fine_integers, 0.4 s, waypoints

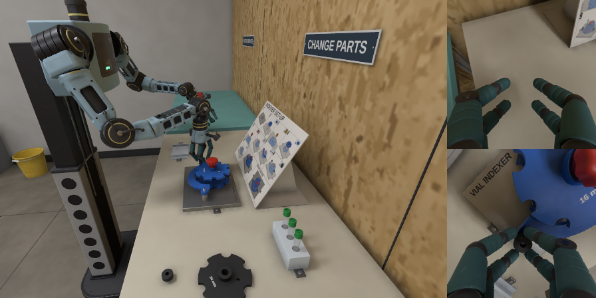R 449 -122 923, 0 0 -100, -64 -77 0, 8, tips 19 -13 131, 19 11 131, -19 12 131, -19 -12 131. L 523 250 960, 59 -26 -76, -39 -92 0, 31, tips 19 24 131, 19 -23 131, -19 -24 131, -19 23 131. Base. Camera 436 -979 1378, 11 89 -44, 99 -13 -1
44885,-12167,92345,-29557,10591,67,778,1865,-1292,13058,1857,1106,13073,-1857,1219,13086,-1857,-1182,13090,52251,24969,95972,27669,-5615,10158,3072,1864,2370,13106,1857,-2322,13104,-1857,-2377,13112,-1857,2340,13124,0,0,0

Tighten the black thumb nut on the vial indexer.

44862,-12150,92493,-30460,7677,80,1431,1861,-1448,13067,1857,1533,13108,-1857,1465,13091,-1857,-1459,13112,52226,24967,95988,27675,-5622,10162,3084,1865,2317,13064,1857,-2324,13152,-1857,-2340,13092,-1857,2349,13130,7,-18,0
